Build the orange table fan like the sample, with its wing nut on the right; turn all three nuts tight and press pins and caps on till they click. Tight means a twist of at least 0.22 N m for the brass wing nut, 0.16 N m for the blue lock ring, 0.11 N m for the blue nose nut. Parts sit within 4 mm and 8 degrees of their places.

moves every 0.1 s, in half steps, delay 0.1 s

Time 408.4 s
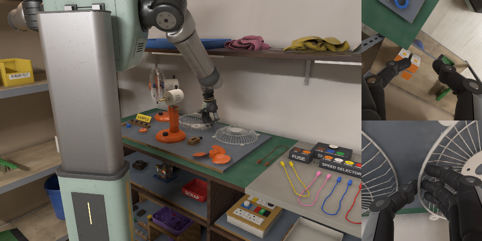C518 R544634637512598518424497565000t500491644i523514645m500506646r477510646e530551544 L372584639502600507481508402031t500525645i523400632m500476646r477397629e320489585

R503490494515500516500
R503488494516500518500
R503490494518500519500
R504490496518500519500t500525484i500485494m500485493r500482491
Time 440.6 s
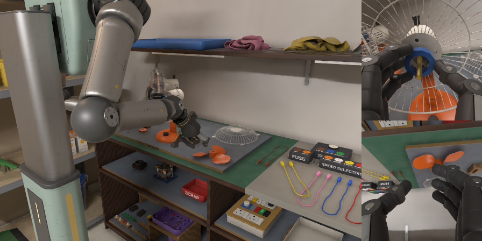C518 R518608504542576549424500565029t500476645i523523647m500522647r477523647e454548395 L477590600560500580577527443039t500526644i523479645m500469647r477480645e364573552

hold
hold
L501500507
L505500512500498500500
L505498512
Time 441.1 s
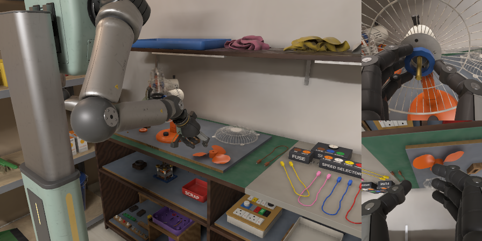C518 R518608504542576549424500565029t500476645i523523647m500522647r477523647e454548395 L477590601560500580577528442039t500526644i523479645m500469647r477480645e365573553

L505498509
L503498506
hold
L500500500
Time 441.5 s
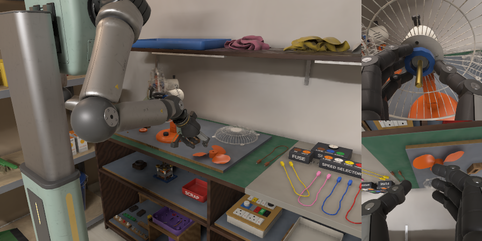C518 R518608504542576549424500565029t500476645i523523647m500522647r477523647e454548395 L478590603559500580577528443039t500526644i523479645m500469647r477480645e366573553

hold
hold
L497498500
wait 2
L499498501
L501498504
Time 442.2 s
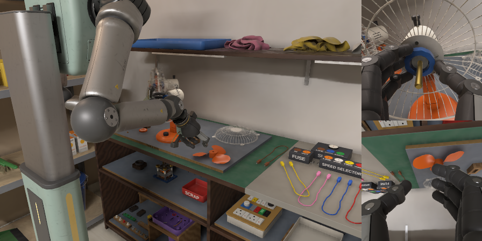C518 R518608504542576549424500565029t500476645i523523647m500522647r477523647e454548395 L479590603560500580577527443039t500526644i523479645m500469647r477480645e366573553

L503500506
L501500504
L500500503
hold
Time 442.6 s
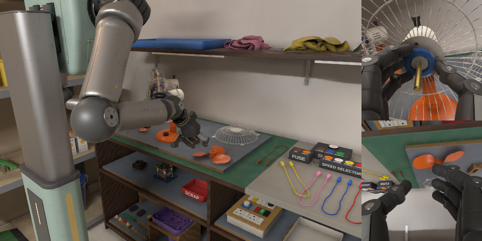C518 R518608504542576549424500565029t500476645i523523647m500522647r477523647e454548395 L479590604560500580577527443039t500526644i523479645m500469647r477480645e366573554

hold
L500500503527500535500
L500502503554500568500e509494527
L498502504564500582500
L498502504566500584500
